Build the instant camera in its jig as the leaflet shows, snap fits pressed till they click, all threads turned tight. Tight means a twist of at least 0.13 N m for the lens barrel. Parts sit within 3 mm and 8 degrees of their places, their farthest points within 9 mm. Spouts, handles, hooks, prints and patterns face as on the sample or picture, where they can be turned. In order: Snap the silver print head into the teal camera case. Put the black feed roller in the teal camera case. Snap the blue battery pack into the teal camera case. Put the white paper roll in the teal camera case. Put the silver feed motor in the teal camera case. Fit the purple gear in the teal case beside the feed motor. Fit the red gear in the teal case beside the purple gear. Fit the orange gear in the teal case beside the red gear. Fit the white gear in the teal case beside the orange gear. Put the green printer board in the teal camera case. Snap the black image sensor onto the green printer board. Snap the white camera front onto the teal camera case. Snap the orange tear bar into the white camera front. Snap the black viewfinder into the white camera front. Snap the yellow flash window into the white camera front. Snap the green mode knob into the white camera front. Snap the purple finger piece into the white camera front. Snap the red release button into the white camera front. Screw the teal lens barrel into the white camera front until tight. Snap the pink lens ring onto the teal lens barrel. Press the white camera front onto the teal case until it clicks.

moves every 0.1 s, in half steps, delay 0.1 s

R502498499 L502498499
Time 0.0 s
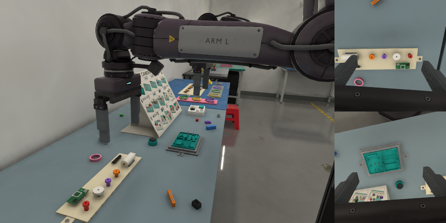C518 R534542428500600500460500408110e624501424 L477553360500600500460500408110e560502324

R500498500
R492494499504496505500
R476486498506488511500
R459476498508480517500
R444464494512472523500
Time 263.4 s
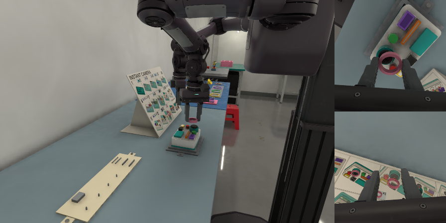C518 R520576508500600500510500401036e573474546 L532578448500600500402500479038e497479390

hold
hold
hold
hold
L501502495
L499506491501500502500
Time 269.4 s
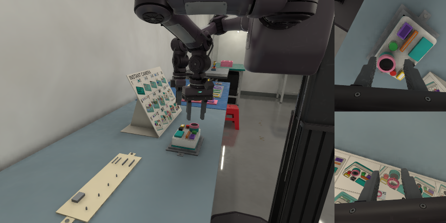C518 R519576508500600500510500401036e574475546 L533572437499600501402500478046e495473379

L497476416e499462427
L500492433497500499500e500490440
L500506456
L501514478
L500514493
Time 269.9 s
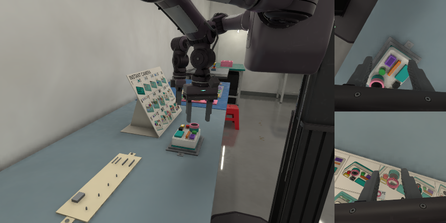C518 R519576507500600500510500401036e574475546 L532568420500600500402500478060e494468365

L501508497
hold
hold
L502500508500500500468
L503502521
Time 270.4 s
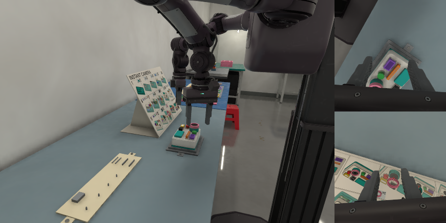C518 R519576507500600500510500401036e574475546 L532570419500600500402500478060e494470365

L504504539
L505506555
L504510570503500501500
L504512579e508510569
L505512576e512508572
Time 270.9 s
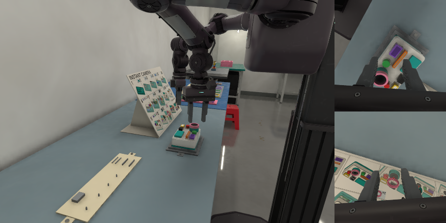C518 R519576507500600500510500401036e574475546 L532572432500600500402500478034e494472377

L503512565
L505520544
L503528521
L501522509
L501514502
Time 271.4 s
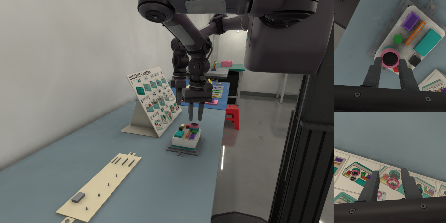C518 R519576507500600500510500401036e573475546 L533578448500600501402500478028e497477392

hold
hold
hold
L501508497
L501518497
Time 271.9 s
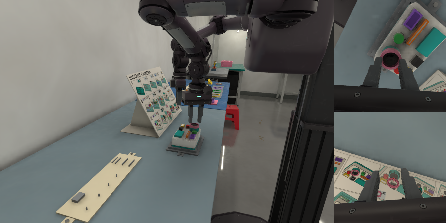C518 R519576507500600500510500401036e574475546 L533579448500600501402500478028e498478392

L501520497
L501518497
L501524497
L501530497
L501532497
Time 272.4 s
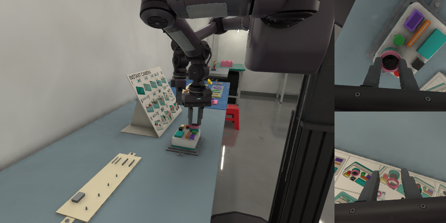C518 R520576507499600500510500401036e573474546 L533582448499600501402499478028e498479393

hold
hold
hold
L500518496
L500506496
L501494497
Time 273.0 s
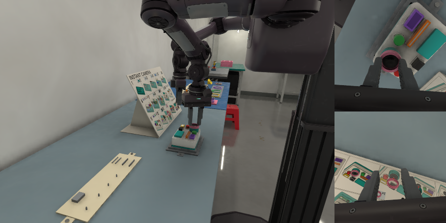C518 R520576507500600500510500401036e573475546 L533582448499600500402499478028e498480393

L502484496e498484497
L502484496
L502490496
hold
hold
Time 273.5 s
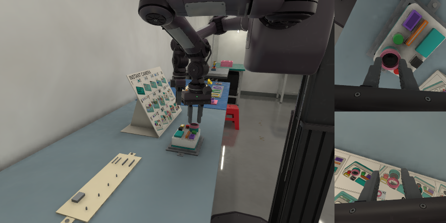C518 R519576507500600500510500401036e574475546 L533579448500600501402500478028e497477392

hold
hold
hold
L501502497
hold
hold
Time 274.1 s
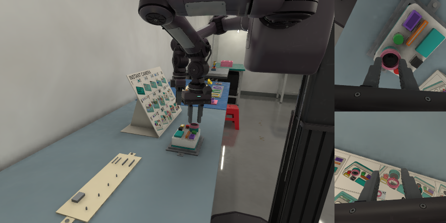C518 R519576507500600500510500401036e574475546 L533579448500600501402500478028e498477392

L502498499
hold
L500500496500504500540
L492500491500512500540
L487500486500520500540
L486500485500528500540
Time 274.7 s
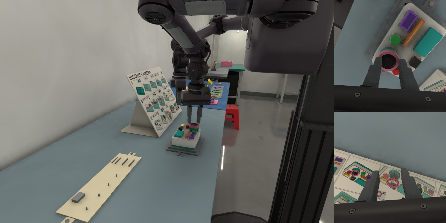C518 R519576507500600500510500401036e574475546 L531580447500600501401500487039e497476391

L486500485500534500540
L485500486500534500540
L486500488500534500537
L486500485500534500500
L486500485500530500500
